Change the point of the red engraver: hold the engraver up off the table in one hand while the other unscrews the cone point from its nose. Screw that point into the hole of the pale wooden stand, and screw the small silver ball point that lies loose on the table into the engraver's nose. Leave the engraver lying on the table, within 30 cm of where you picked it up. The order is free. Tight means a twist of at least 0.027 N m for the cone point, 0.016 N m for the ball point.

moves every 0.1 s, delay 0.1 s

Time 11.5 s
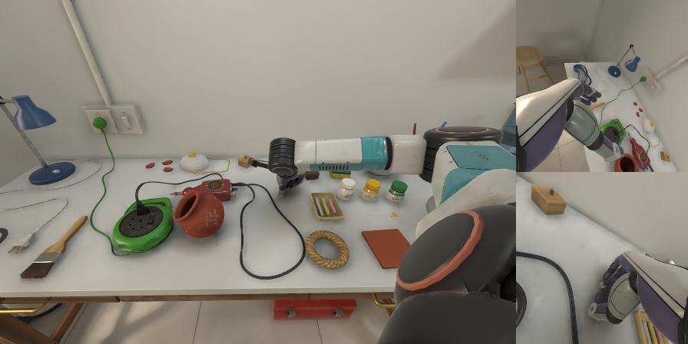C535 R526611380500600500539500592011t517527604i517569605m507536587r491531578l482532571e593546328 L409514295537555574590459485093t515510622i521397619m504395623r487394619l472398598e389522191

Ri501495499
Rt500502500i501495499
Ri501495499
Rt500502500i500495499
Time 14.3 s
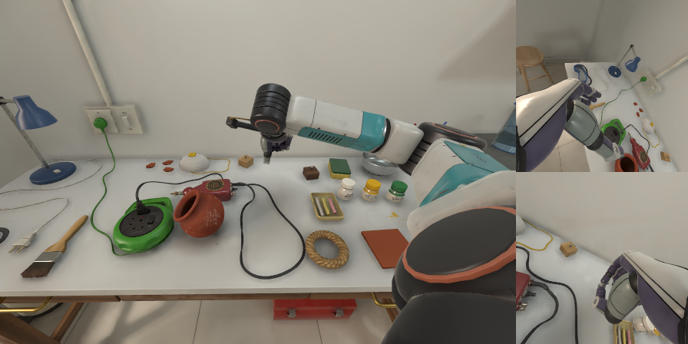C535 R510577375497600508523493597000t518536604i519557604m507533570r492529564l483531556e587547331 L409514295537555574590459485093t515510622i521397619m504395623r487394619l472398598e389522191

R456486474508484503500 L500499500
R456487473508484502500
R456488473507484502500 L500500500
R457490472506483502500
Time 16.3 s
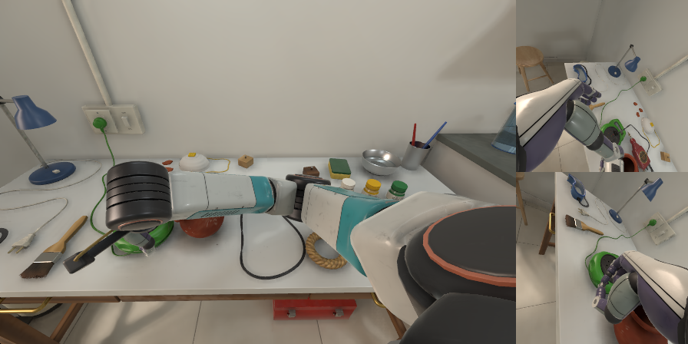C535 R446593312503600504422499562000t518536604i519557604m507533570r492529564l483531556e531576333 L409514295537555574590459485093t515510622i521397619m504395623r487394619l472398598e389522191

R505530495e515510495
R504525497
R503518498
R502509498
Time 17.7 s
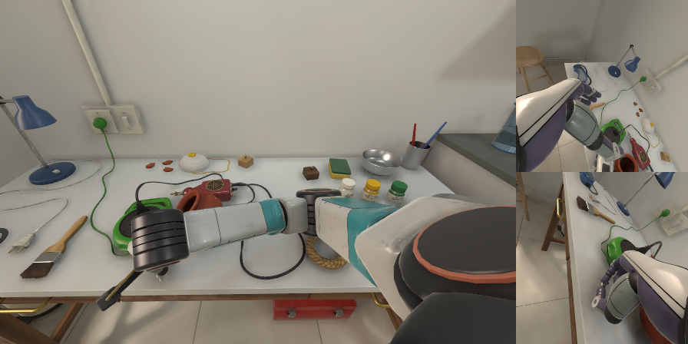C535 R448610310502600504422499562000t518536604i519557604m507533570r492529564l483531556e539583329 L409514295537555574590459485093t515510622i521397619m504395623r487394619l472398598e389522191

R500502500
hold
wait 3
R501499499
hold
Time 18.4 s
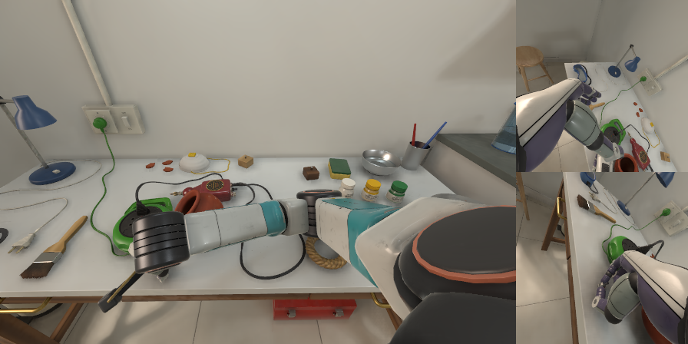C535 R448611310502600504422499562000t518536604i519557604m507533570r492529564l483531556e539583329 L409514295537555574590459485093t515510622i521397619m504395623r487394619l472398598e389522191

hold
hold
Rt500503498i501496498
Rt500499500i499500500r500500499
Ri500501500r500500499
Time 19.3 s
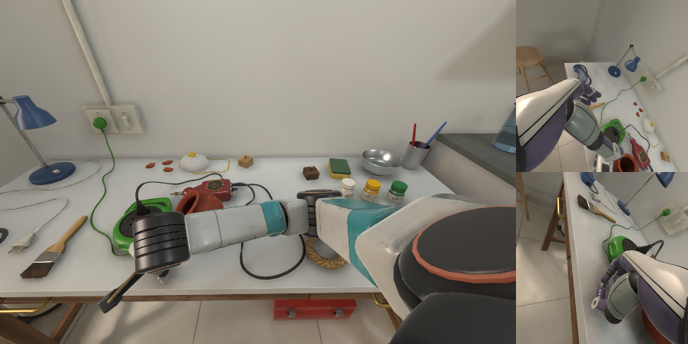C535 R448611310502600504422499562000t518535605i519559605m507533570r492529565l483531556e539583329 L409514295537555574590459485093t515510622i521397619m504395623r487394619l472398598e389522191

Rt500491500i499509501m500502505r500500503l499500505
Ri499509500m500501510r500499506l500499507
Ri499506500m499502512r499502509l499501507
Rt500499499m499502511l500501505
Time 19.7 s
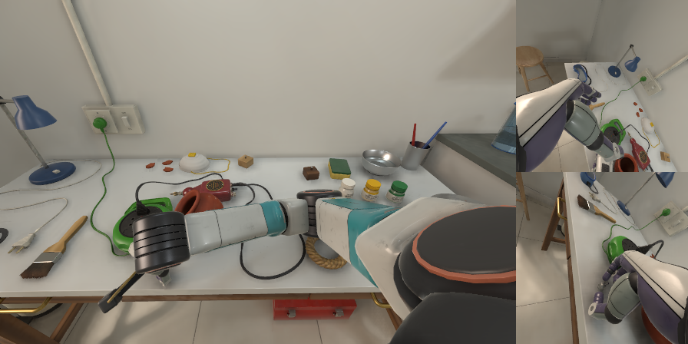C535 R448611310502600504422499562010t518526605i518568605m507534577r492528569l483530561e539583329 L409514295537555574590459485093t515510622i521397619m504395623r487394619l472398598e389522191

Rm500501503r499502505l500501503
Rm500501503r500501504l500501506
Rm500501503l500501506
Rm500501503
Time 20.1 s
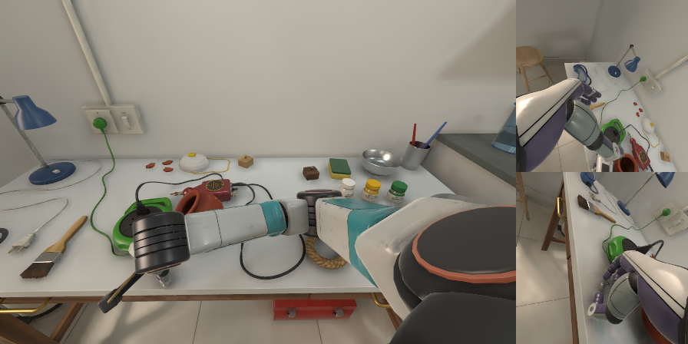C535 R448611310502600504422499562012t518526604i517570605m506535584r491531577l482531567e539583329 L409514295537555574590459485093t515510622i521397619m504395623r487394619l472398598e389522191

Rm500501502
Rm500501501
Lm500501500
Li498500500m500512501r500507502l500501501
Li496500500m500542493r500531502l501516506
Li495500500m501555481r502561485l505545503
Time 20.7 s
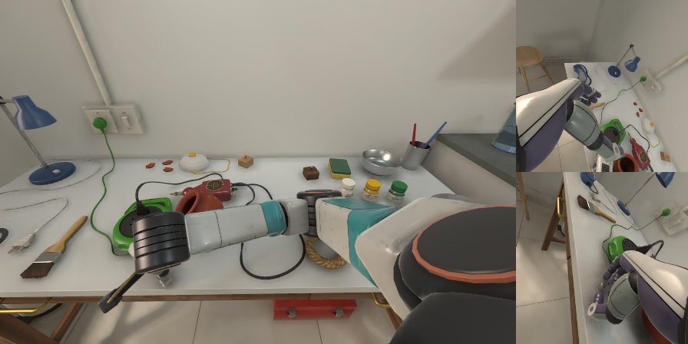C535 R448611310502600504422499562012t518526604i517570605m506536586r492531578l482532570e539583329 L409514295537555574590459485092t515510622i519397619m504410624r487404622l472402600e389522191

Lm502552469r503564461l508561485
Lr502544457l508550470
Li499500500r502517471l505527472
Lm501505492r501503489l503509483
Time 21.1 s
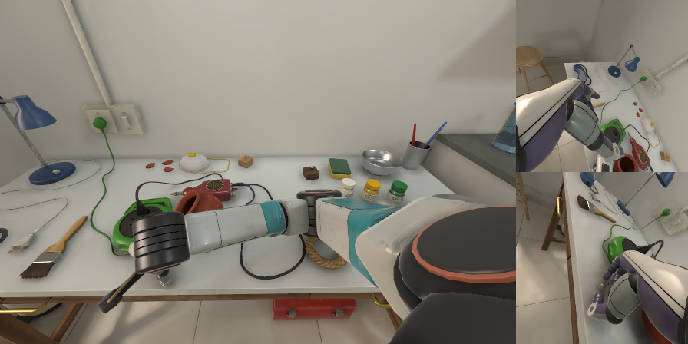C535 R448611310502600504422499562012t518526604i517570605m506536586r492531578l482532570e539583329 L409514295537555574590459485067t515510622i516397619m506460595r490467585l479462584e389522191

Lm500503493r501500496l502503492
R500496500 Lr500500498
R500489500 Lm500501497
R500480500 Ll501500498
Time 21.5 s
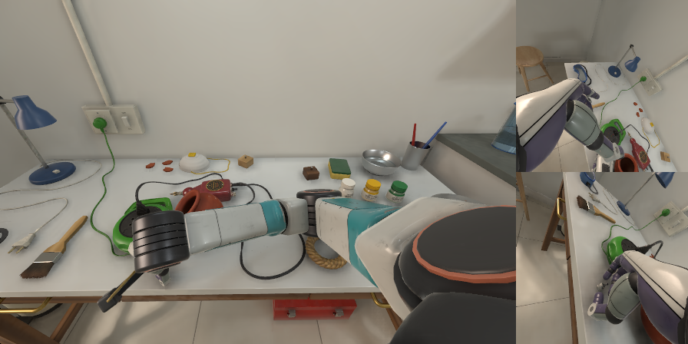C535 R448610310502600504422499562012t518526604i517570605m506536586r492531578l482532570e539583329 L409514295537555574590459485065t515510622i516397619m506464587r491468578l481467572e389522191

R500472500
R500466499e487487508
R500462499e485484509 Ll501500500
R500462500
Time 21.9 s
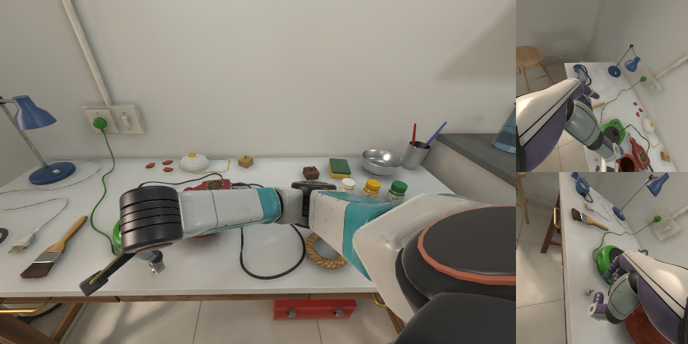C535 R448597310502600504422499562012t518526604i517570605m506536586r492531578l482532570e535579331 L409514295537555574590459485065t515510622i516397619m506464587r491469578l481468571e389522191

R500464500e485483508
R500470500e489480510 Ll501500500
R500479500e493481509
R501488500e497488506
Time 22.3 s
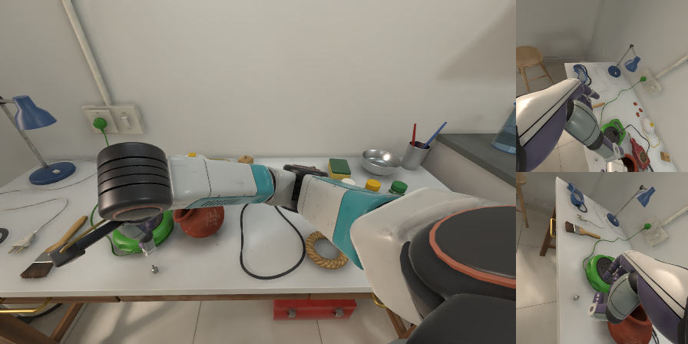C535 R448582310502600505422499562012t518526604i517570605m506536586r492531578l482532570e528570336 L409515295537555574590459485065t515510622i516397619m506464587r491469578l481468571e389522191

hold
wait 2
Rt500500501i500501502m500500501
Rt500495506i499508509m499505507r499501505l500501502
Rt501483514i500521514m498519526r498510524l498505515
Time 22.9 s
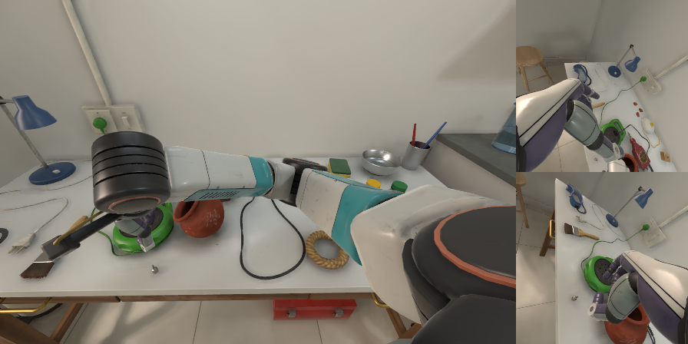C535 R448581310502600504422499562012t518526604i517570606m506536587r492531578l482532570e528568336 L409515295537555574590459485065t515510622i516397619m506464587r491469578l481468571e389522191

Rt499472517i500528512m497547535r496538542l494524531
Rt498470512i504525505m498555528r496561537l490552531
Ri505514500m500545513r497563518l491559516
Rt500490500m500529501r500541501l494544501
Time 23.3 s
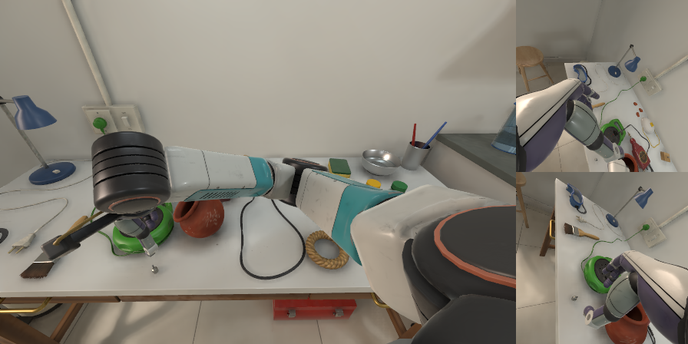C535 R448581310502600504422499562081t517496622i519600620m503585623r487575622l474565605e528568336 L409514295537555574590459485065t515510622i516397619m506464587r491469578l481468571e389522191

Rt499496499i502502499r501519497l500521494
Rr501507498l500510495
R501496502500501501500t498499500e502495503 L501499501501501501500t500496500i500503501
R503492508499503502500l500504498e507486507 L501498503503502503500t500493500i500506502
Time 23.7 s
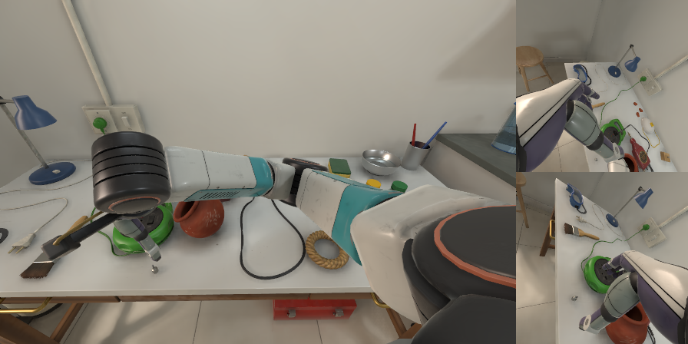C535 R448581310502600504422499562093t516490622i522603619m504604623r488605620l472598600e528568336 L409515295537555574590459485065t515510622i516397619m506464587r491469578l481468571e389522191

R506485515498505503500e514477512 L502496505505503506500t500490500i499509502
R509478523498508504500e520472513 L502495508507504509500t500489500i499510503
R511473530497510505500e522476510 L502494510509505511500t500490496i499509498
R513469534496512506500e523482507 L502493512511506512500t500488489i500509494
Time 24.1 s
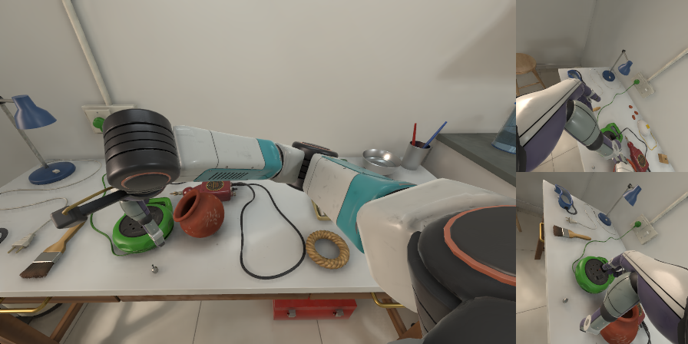C535 R450575316498600502427497568093t515489622i522604619m504605623r488606620l472602598e533559341 L409513297536554576592468479051t515500622i515405621m506464587r491469578l481468571e389523191

R514467536496513506500 L503493513511507513500t500490487i500509488
R514467538497513506500 L503492513511507513500t501491489i502510486
R515474540497514507500 L503492513512507513500t501492492i502510489
R516484542496515508500 L503493513512507513500t502491494i502510494
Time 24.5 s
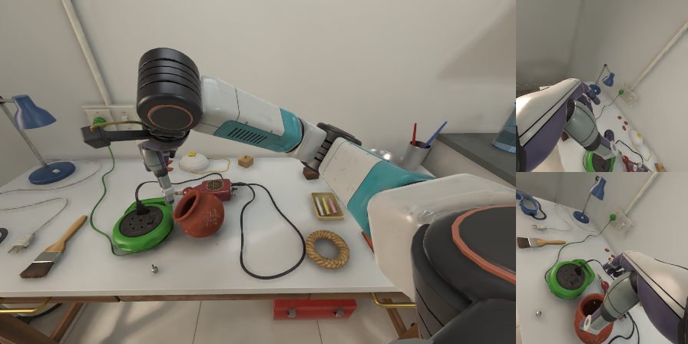C535 R456561332489599498442496581093t515489622i522604619m504605623r488606620l472602598e543552343 L410509303534548581594491466031t515487610i515418611m506464587r491469578l481468571e388527191

R517498543496515508500 L503493513512507513500t501490496i501509498
R518511542496515507500 L503493513512506513500t500495499i500503499m500500499e500509501
R518520541496515507500 L502493513511506513500t501487496i502512495m500501497r500501497l501500497
R518524541496514508500 L503493512511507513500t500499500i500502500m500499500r500501500l501500500
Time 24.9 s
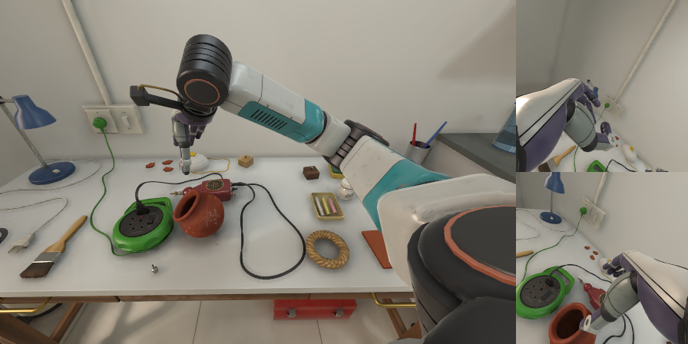C535 R462559350477597495462496592093t515489622i522604619m504605623r488606620l472602598e556552342 L411506309534540585589516457015t517476604i517428605m506464587r491469578l481468571e388531191

R516525538497513507500 L504494512511507513500t500497499i500505499m501500500r500500499l501500500
R514523532497512506500 L504495511510506514500t501491497i502511497m500501497r500501497l501500498
R511518525498510504500 L504496509510505515500t500502500i500498501m500500501r500499500l500500501
R508512518499507503500 L506497508510505515500t500504501
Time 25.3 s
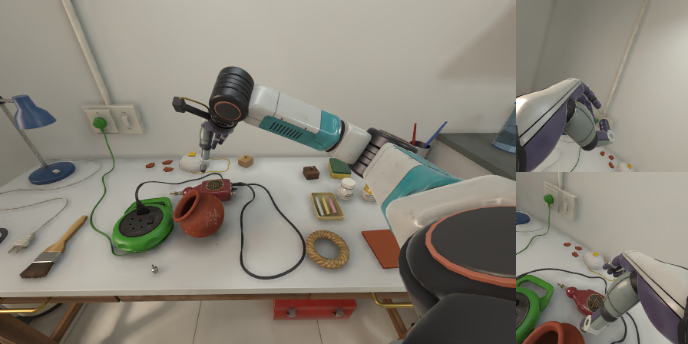C535 R469569367466594495481499598093t515489622i522604619m504605623r488606620l472602598e568554339 L413504315535534587578541453005t517470603i518435603m507464585r491469577l482468569e388536193

R505507510500504502500 L507498508509505515500r500499502
L507498507508505515500e501506504
L507499507508505516500e501505503
L508499506508504516500
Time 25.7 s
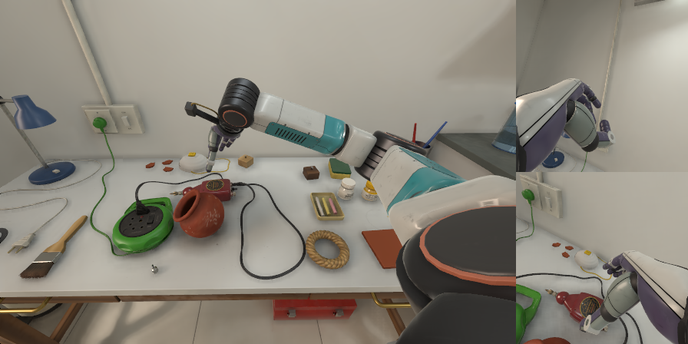C535 R471573372463593496488500599093t515489622i522604619m504605623r488606620l472602598e570555337 L415503318534531589562564454011t517474604i518431605m506464587r491468578l481468570e389540195

R500500500 L508500506508504516500
L508500506508504516500
L508500505508504516500
L508500505508504516500
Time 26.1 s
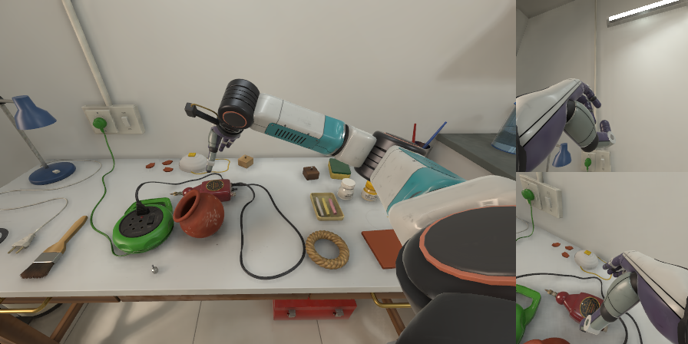C535 R471574373463593496488499599093t515489622i522604619m504605623r488606620l472602598e570555338 L418503321532529590540582460012t517474604i518431605m506464587r491468578l481468570e389544198

L508500506507504516500
L508499506507504517500
L508500505508504517500
L507501505508504516500
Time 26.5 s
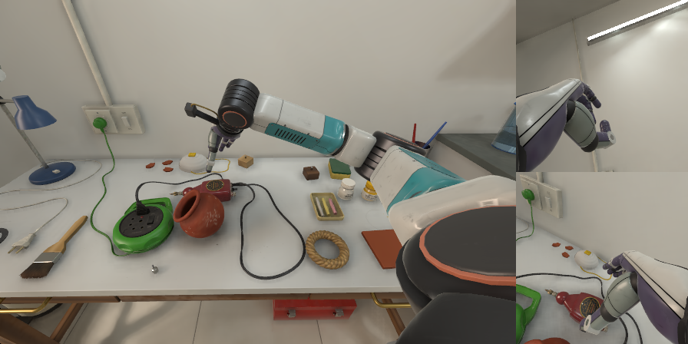C535 R471574373463593496488499599093t515489622i522604619m504605623r488606620l472602598e570555338 L422503324530527591515593468012t517474604i518431605m506464587r491468578l481468570e390545201

L507502505507505516500
L509503505507505516500
L508504504507505516500
L508506504506506516500
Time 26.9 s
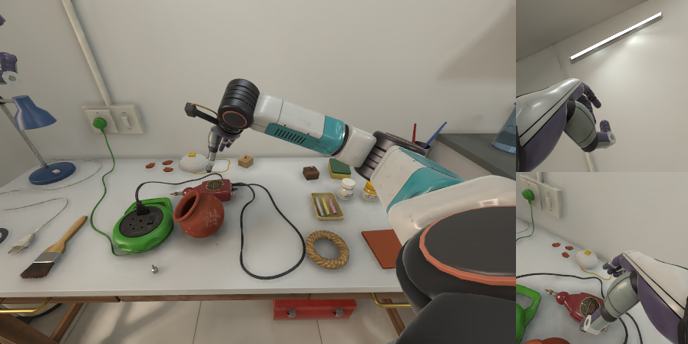C535 R471573372463593496488499599093t515489622i522604619m504605623r488606620l472602598e570555338 L425504327530524592489597478012t517474604i518431605m506464587r491468578l481468570e391547205

L508507503506506517500
L508508503506506517500
L508509503506506516500
L508509503506507516500
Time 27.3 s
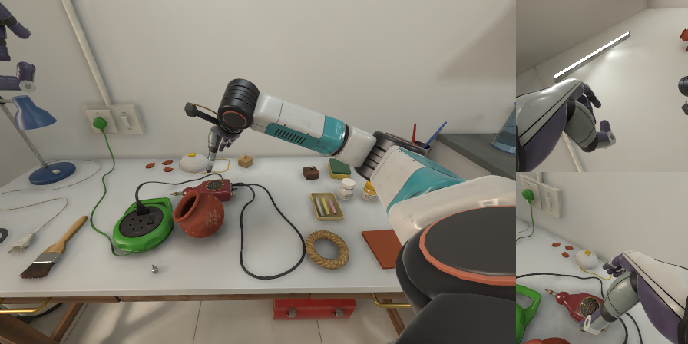C535 R471573373463593496488499599093t515489622i522604619m504605623r488606620l472602598e570555338 L429507328532524592463592489012t517474604i518431605m506464587r491468578l481468570e392546209

L508510502505507516500
L508510502505506516500
L508510502506506517500e503498511
L508510503506507517500
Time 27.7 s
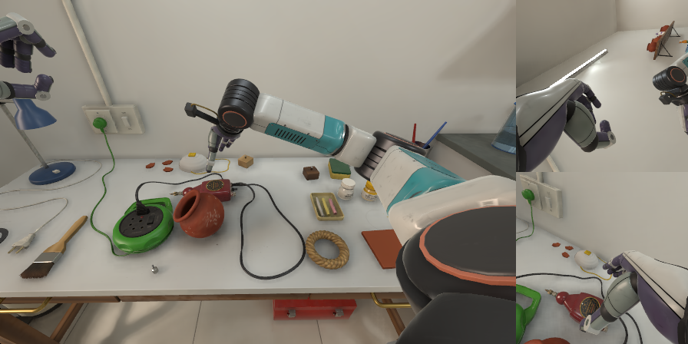C535 R471573373463593496488499599093t515489622i522604619m504605623r488606620l472602598e570555338 L432512330535524590441581502012t517474604i518431605m506464587r491468578l481468570e393545213

L509510503505507516500
L509509502505506516500
L508509502505506517500
L508509502505506517500
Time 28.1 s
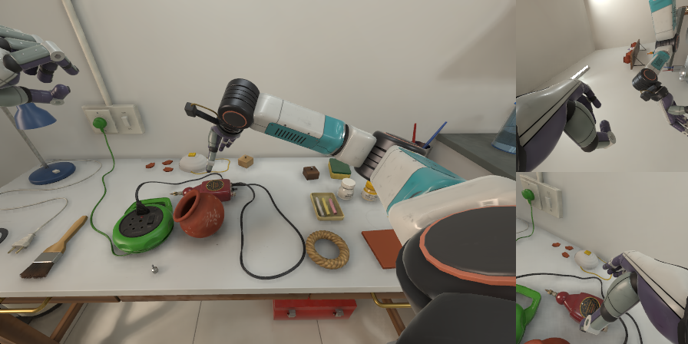C535 R471573372463593496488499599093t515489622i522604619m504605623r488606620l472602598e570555338 L436516331538526589423563515012t517474604i518431605m506464587r491468578l481468570e394543218

L508509502505506515500
L507508502505506514500
L505507502504504511500
L504504501502503508500
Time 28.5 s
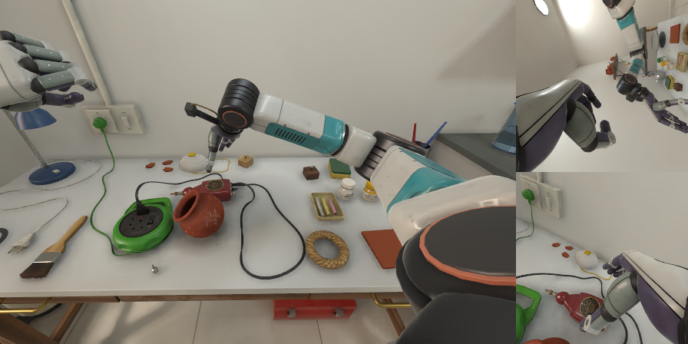C535 R471573372463593496488499599093t515489622i522604619m504605623r488606620l472602598e570555338 L439520332540528587413541526012t517474604i518431605m506464587r491468578l481468570e395539223

L503502500501502505500
hold
hold
hold
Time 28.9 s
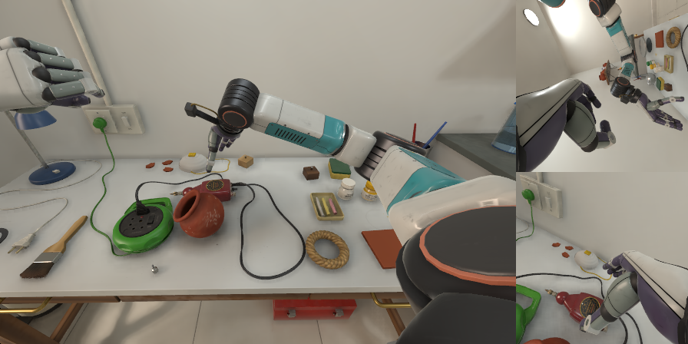C535 R471573372463593496488499599093t515489622i522604619m504605623r488606620l472602598e570555338 L440522332540529587411533530012t517474604i518431605m506464587r491468578l481468570e396538224

hold
hold
L500499499
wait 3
R499507498
R498516497
R496526496499500500500
